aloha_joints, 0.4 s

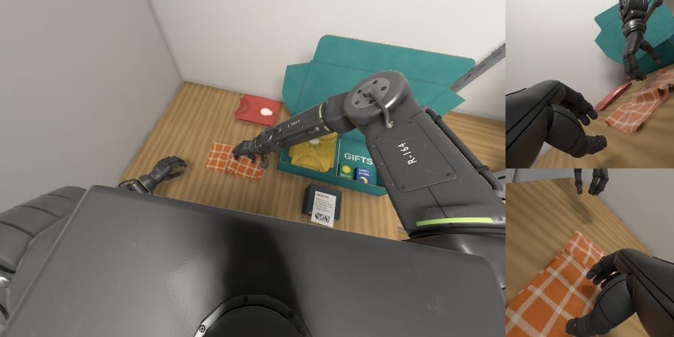R joints 85 -3 -142 80 0 1 94, 425 104 853, 0 2 -100, 11 99 2, 58, tips 12 3 104, 17 74 105, 4 74 105, -11 74 102, -23 74 92. L joints -42 48 2 95 -5 37 43, 330 339 873, 55 -38 -74, -66 35 -67, 23, tips 13 -21 105, 18 -57 106, 3 -57 105, -11 -58 102, -24 -59 92. Torso joints 844. Base. Camera 111 13 1491, 40 7 -91, 18 -98 0
[-0.735, 0.840, 0.033, 1.655, -0.095, 0.644, 0.748, 0.29, 0.013, -0.021, 0.105, 0.018, -0.057, 0.106, 0.003, -0.057, 0.105, -0.011, -0.058, 0.102, -0.024, -0.059, 0.092, 1.486, -0.051, -2.478, 1.394, 0.008, 0.009, 1.634, 0.71, 0.012, 0.003, 0.104, 0.017, 0.074, 0.105, 0.004, 0.074, 0.105, -0.011, 0.074, 0.102, -0.023, 0.074, 0.092, 0.844, 0.000, 0.000, 0.000]

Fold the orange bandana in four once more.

[-0.735, 0.841, 0.033, 1.654, -0.094, 0.645, 0.748, 0.29, 0.012, -0.021, 0.105, 0.018, -0.057, 0.106, 0.003, -0.057, 0.105, -0.011, -0.058, 0.102, -0.023, -0.058, 0.092, 1.491, 0.104, -2.468, 1.534, -0.041, -0.026, 1.565, 0.52, 0.012, 0.012, 0.104, 0.017, 0.066, 0.105, 0.004, 0.066, 0.105, -0.011, 0.066, 0.102, -0.023, 0.069, 0.092, 0.844, 0.000, 0.000, 0.000]
